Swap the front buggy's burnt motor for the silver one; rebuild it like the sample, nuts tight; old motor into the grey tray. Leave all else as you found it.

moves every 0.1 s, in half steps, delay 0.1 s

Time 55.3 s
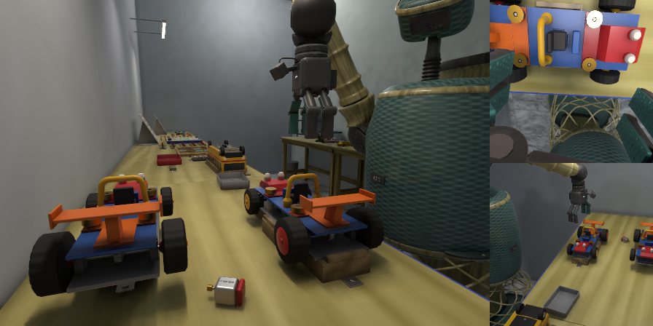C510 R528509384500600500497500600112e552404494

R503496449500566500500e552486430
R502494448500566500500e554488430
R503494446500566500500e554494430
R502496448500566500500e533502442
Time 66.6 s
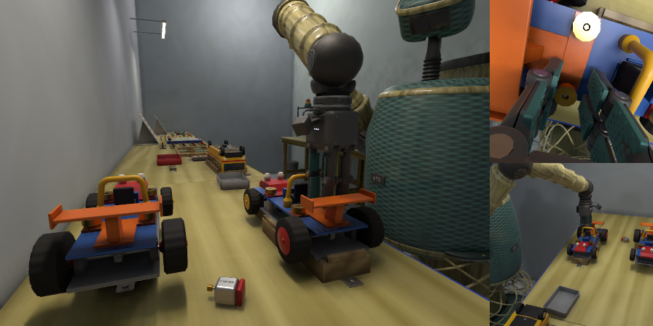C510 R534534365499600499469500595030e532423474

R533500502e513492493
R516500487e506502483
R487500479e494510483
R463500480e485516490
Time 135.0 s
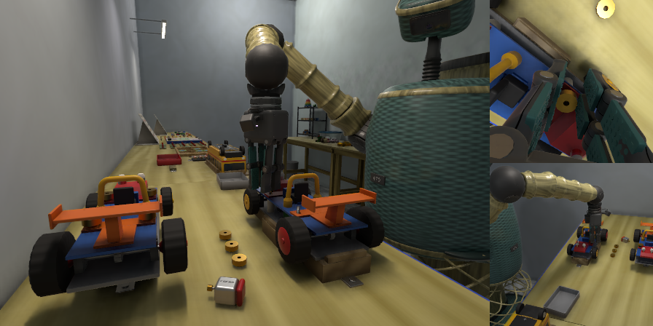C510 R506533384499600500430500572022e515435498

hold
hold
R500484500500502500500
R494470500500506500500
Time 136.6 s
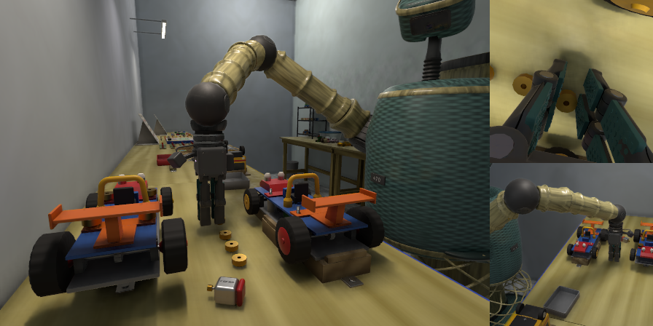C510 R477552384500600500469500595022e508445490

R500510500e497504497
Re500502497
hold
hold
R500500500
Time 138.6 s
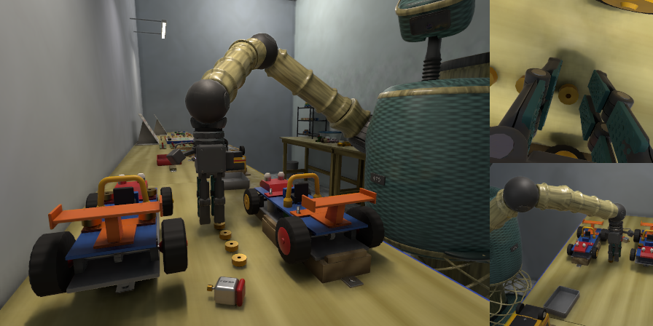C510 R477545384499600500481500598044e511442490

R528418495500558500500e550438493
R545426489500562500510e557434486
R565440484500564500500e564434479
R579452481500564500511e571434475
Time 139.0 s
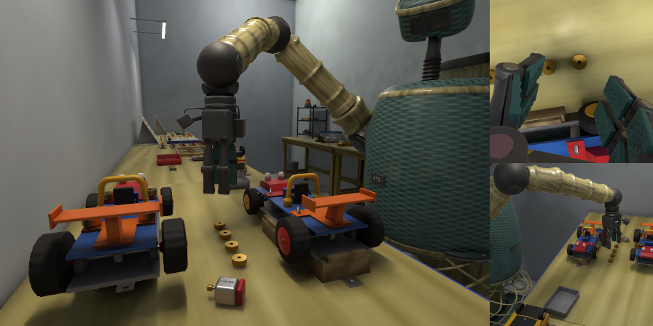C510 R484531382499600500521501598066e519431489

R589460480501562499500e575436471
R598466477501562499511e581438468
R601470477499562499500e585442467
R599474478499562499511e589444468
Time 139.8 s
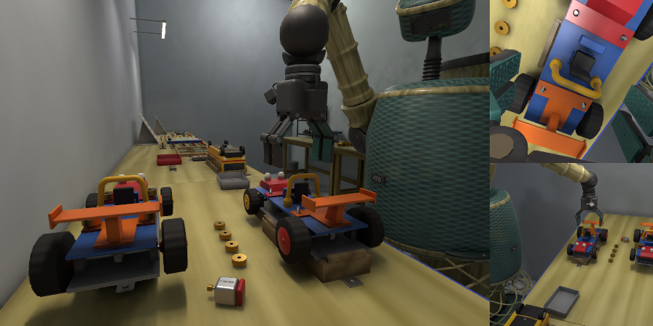C510 R523521373499600500592501538103e558405473

R506522500499518499500
hold
hold
hold
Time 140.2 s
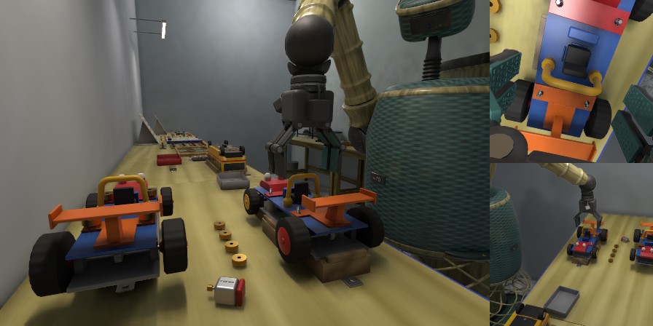C510 R524524373499600500595501531103e560405471

R497518506
R496536513501498499500e484510498
R496548516e479512496
R496550516500498500500e483512494
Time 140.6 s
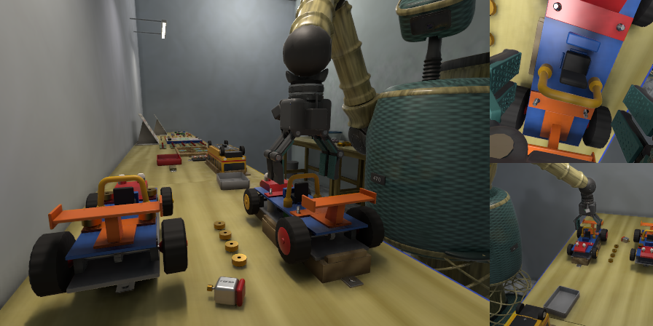C510 R523529375500600500595500532103e558406470

R497542511e489510491
R499534507e492508489
R500530503e493508487
R500526500e493508487
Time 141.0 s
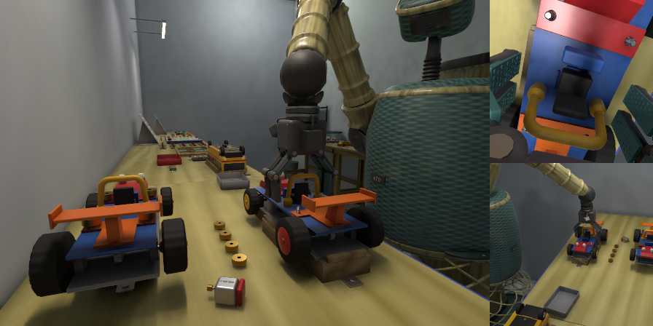C510 R522538377500600500595500532103e555408468

R500514500e497504491
R500504500e500502497
Re500502500
R500500500500500500496
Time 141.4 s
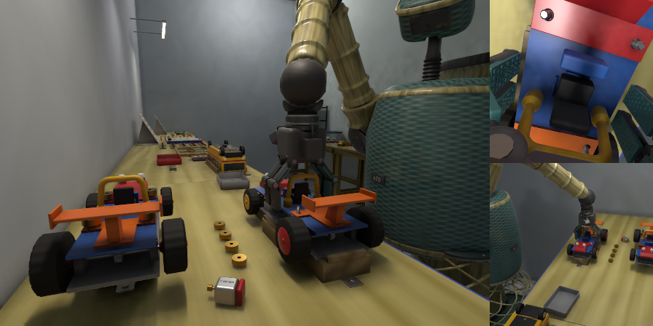C510 R523541377500600500595501532103e554409467

hold
R500500500500500500497
hold
R500500500500500500496
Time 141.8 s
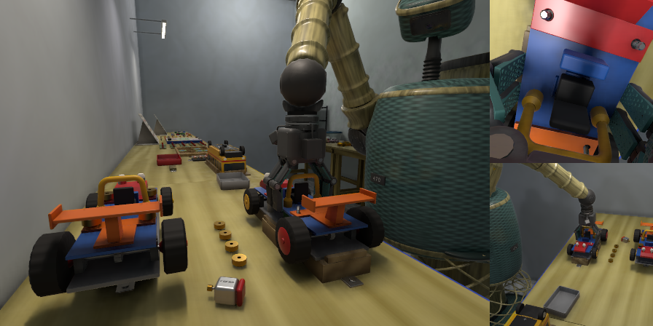C510 R522541377500600500595500532097e554410467

hold
R500500500500500500490
hold
hold
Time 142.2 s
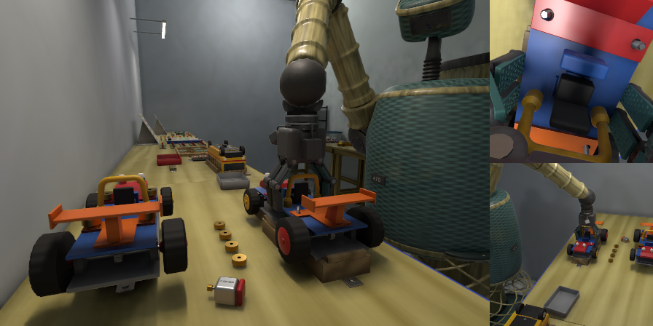C510 R522541377500600500595500532096e554410467

hold
R500486500
R500474500
R500466500
R499464501
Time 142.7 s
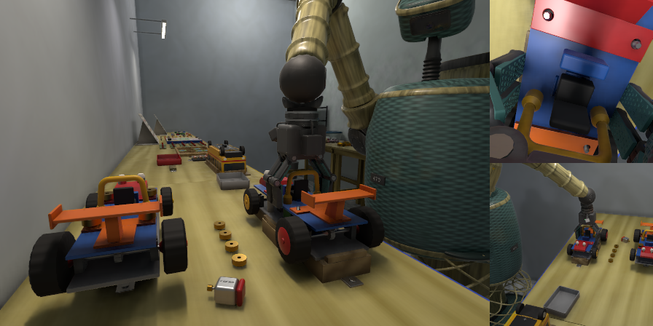C510 R522539377500600500595500532096e555409468

R489456511e503488528
R476450527e497488542
R457462545e485492551
R442482557e478498552
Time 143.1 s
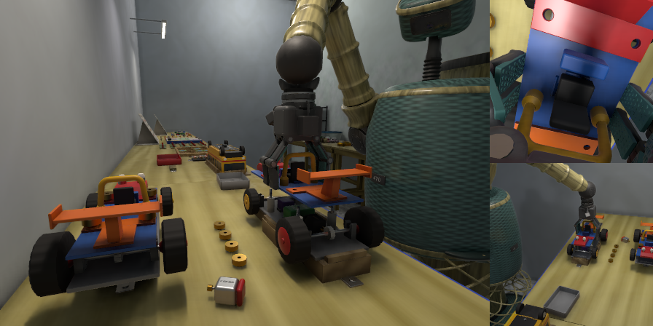C510 R520530380499600500595501532096e556406474

R436496563e474504551
R436498566e474506551
R436496566e476504549
R436496563e477506548
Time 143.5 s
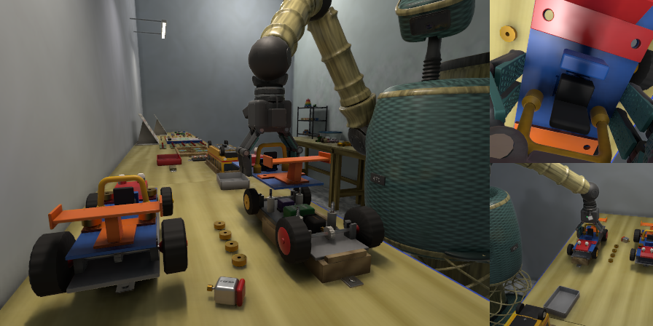C510 R506527393500600500595500532096e550406486

R434496564e477508548
R434496564e478510549
R437496565e478510546
R437496565e480510545
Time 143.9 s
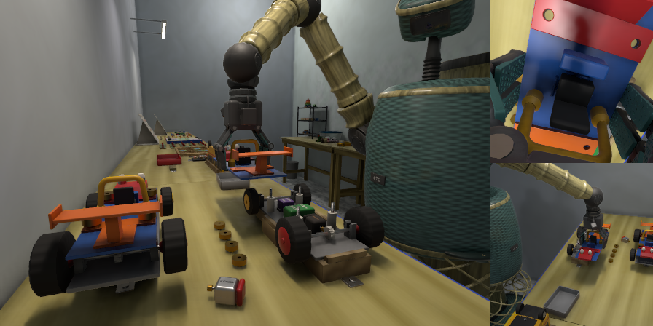C510 R492527407500600500595500532096e545408497

R434496564e480512545
R434498564501502501500e478514544
R436502563e478516541
R437508562e478518538
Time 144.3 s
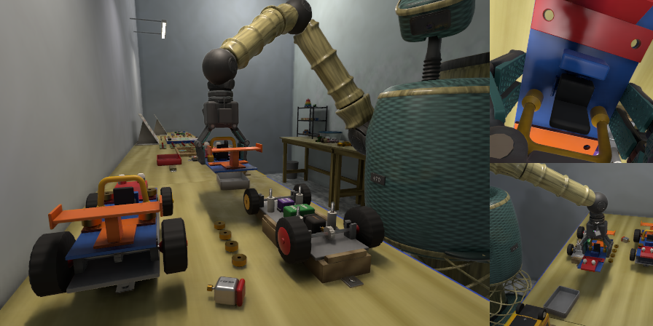C510 R478527422500600500595500532096e540411508

R444528555e474522528
R453552546e469526517
R470572529e466528503
R484582515e465528490
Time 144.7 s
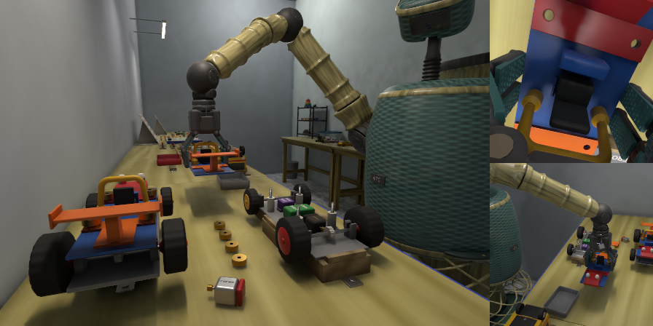C510 R465533434500600500595500532096e534416514

R494584506e468526481
R500578500e470526479
R501560499
R501536499
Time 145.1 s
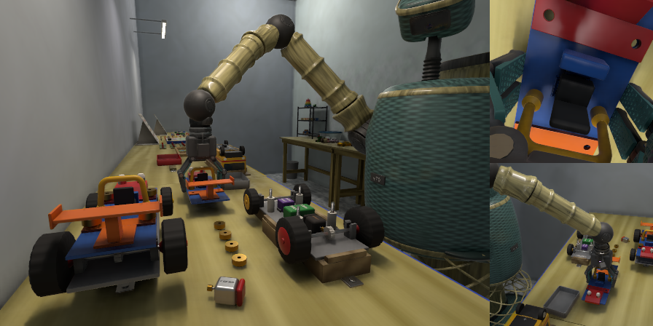C510 R463553436500600501595500532096e525424510

R503522500
R501514501
R500506500
hold
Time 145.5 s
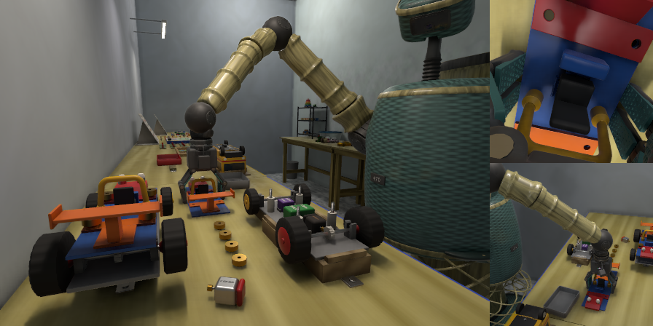C510 R463558436500600500595500532096e524425509

hold
R501500499
R501504499
R500506500
R500498500
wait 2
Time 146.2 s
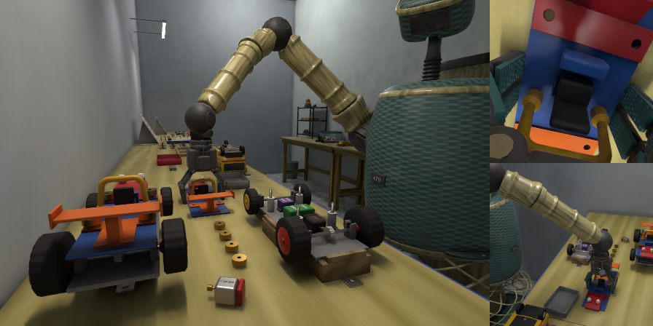C510 R463558436500600500595500532096e524425508

hold
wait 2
R501496499500500500507
R501498499500500500510
hold
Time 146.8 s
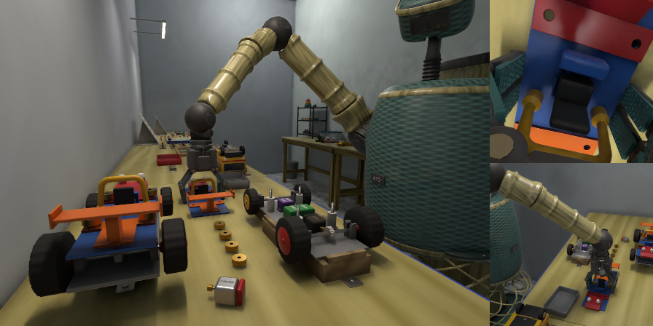C510 R463558436499600500595500532099e524425508

R500498500
hold
hold
hold
R500478500500500500497
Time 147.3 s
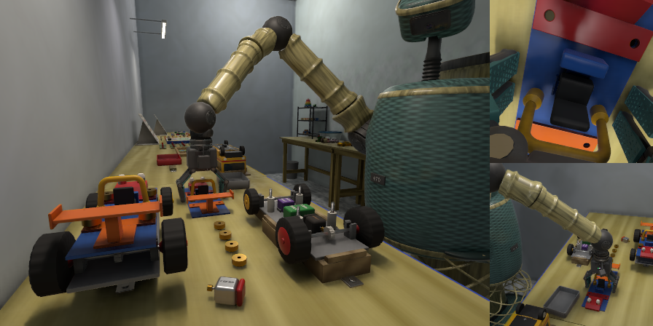C510 R463557436499600500595500532106e524425508

R500454500
R501430499e525476523
R503416497500500500493e531474526
R510410490e537468517
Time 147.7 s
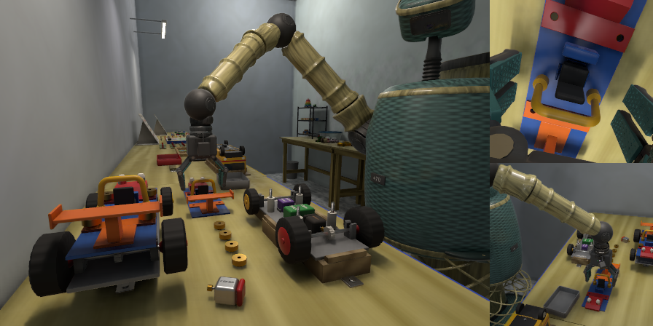C510 R463544436499600500595501531095e529420512

R523410475500500500492e540468506
R541434451e536470482
R559464431500500500493e531474461
R570484420e527478448
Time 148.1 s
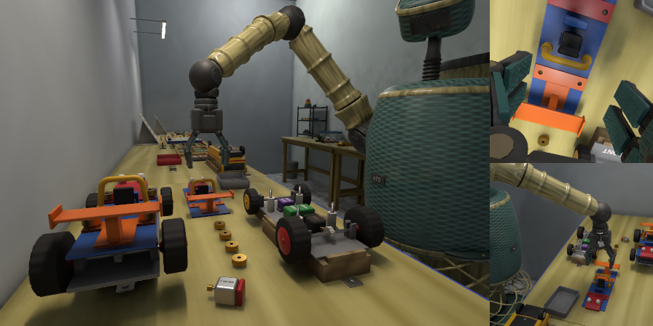C510 R472529426499600500595501531080e537413509

R571490419501500499493e525482445
R571490419e525486445
R570492417499500499493e526486444
R573492417e526486444
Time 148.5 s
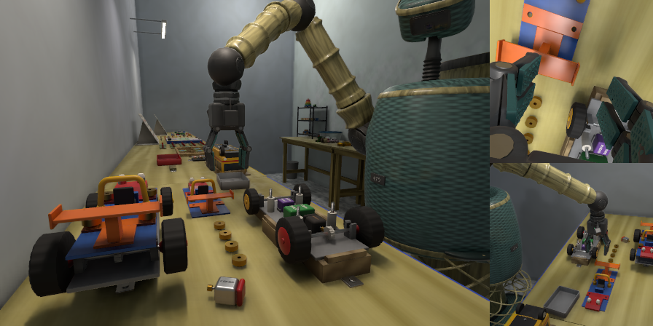C510 R485527411499600501595501531069e542410500

R571492419500498500494e526490444
R571492419e527492442
R571492419499500499493e529494444
R571490419e529494444
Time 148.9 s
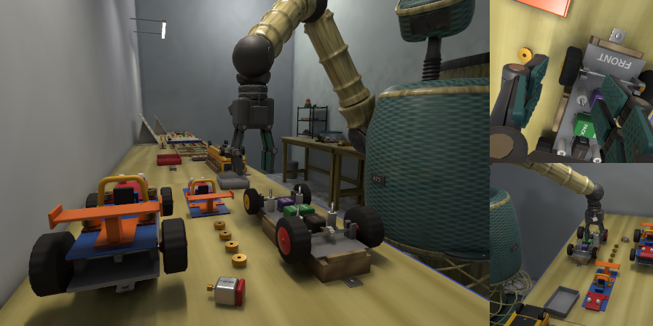C510 R503525390499600501595501532051e550407483

R571492419500500500493e530498442
R570492417e530500442
R571494419499500499489e530502442
R566502424e526504444
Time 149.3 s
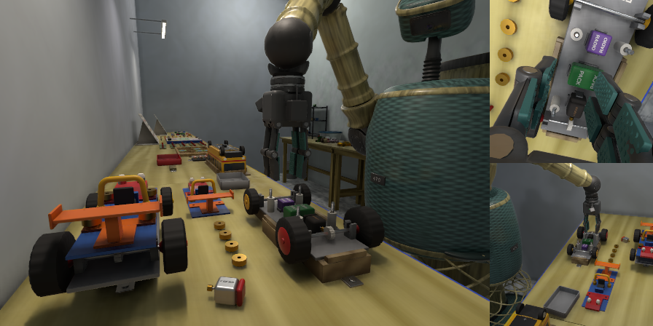C510 R519524372499600501595501532033e557407470

R559516434e520508444
R539530456e509510458
R516534482e497510475
R503522497e494508491
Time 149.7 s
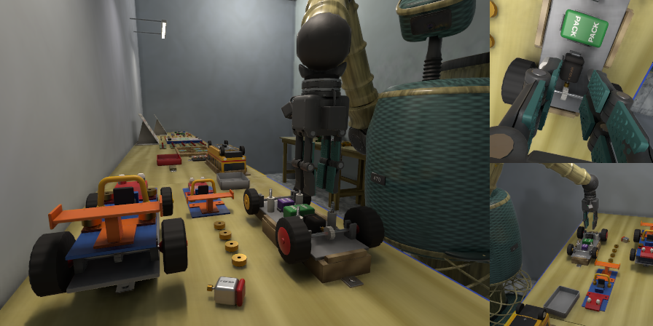C510 R527529362499600501595500532032e560409460

hold
hold
hold
R500518500
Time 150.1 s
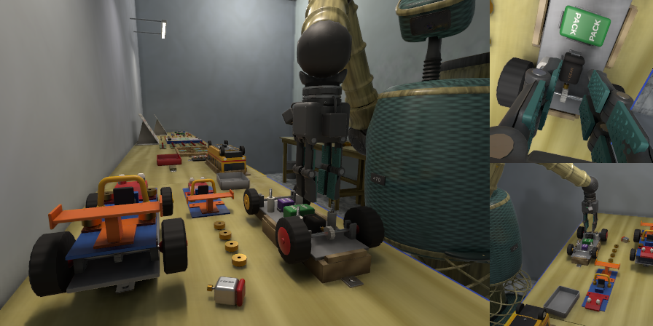C510 R527530363500600500595500532032e560409460

R500534500
R500536500
R499528501
R500524500
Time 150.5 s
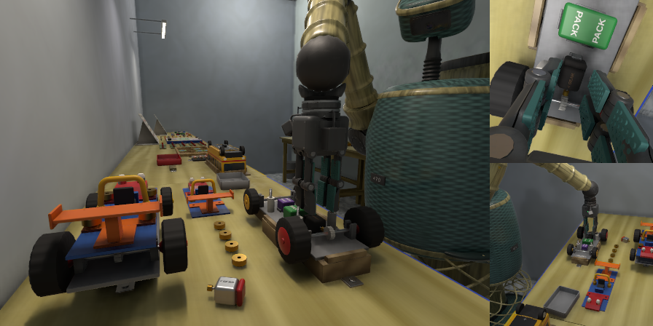C510 R527537363500600500595500532032e558411457

R500522500e492508491
R500520500e492506494
R500518500e494506494
R500512500e497504494
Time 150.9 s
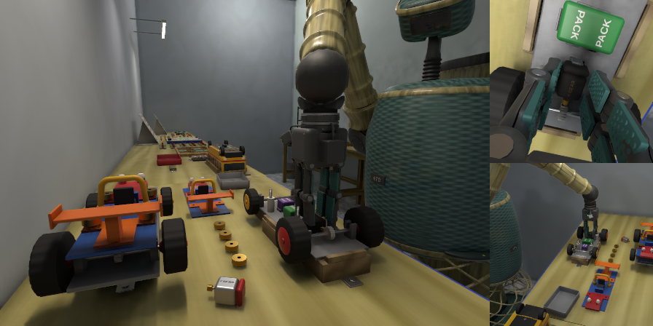C510 R527541363500600500595500532032e557412456

Re499502499
R500500500
R500500500500500500485
hold
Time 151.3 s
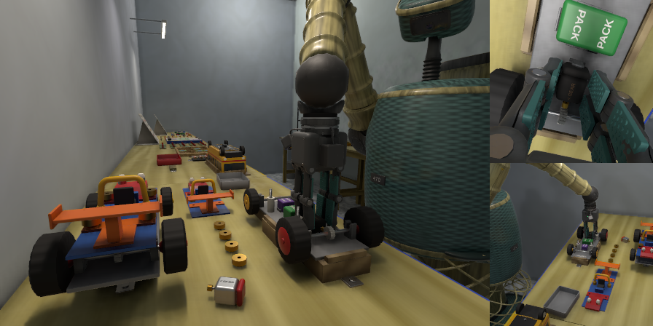C510 R527542363500600500595500532032e557413455

hold
hold
hold
hold
R501482501
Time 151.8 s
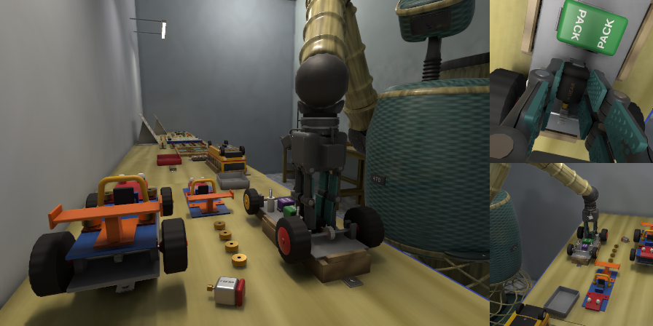C510 R527542363500600500595500532028e557413455

R501466501
R501456499
R499454501e507486521
R494444514e505480537
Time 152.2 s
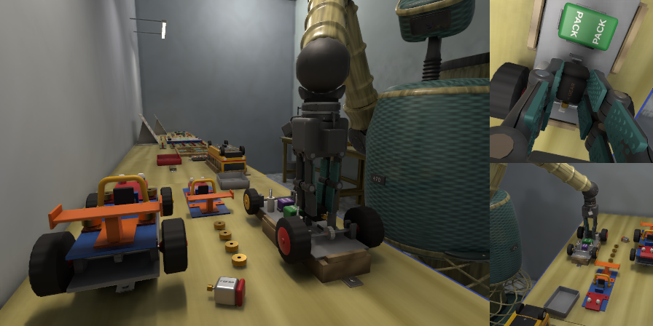C510 R527534363499600500595500532028e559410459

R488436534e507476552
R477452565e501474569
R465480590e491478579
R458500603e485484582
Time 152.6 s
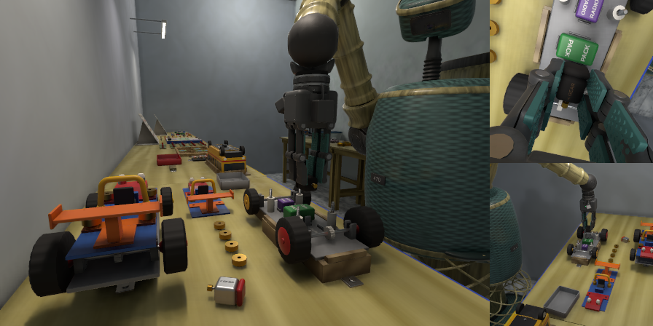C510 R522524376499600500595501532028e559405473

R460506604e487488580
R461508603e488488579
R460508604501498501500e489490578
R459508604e491494579
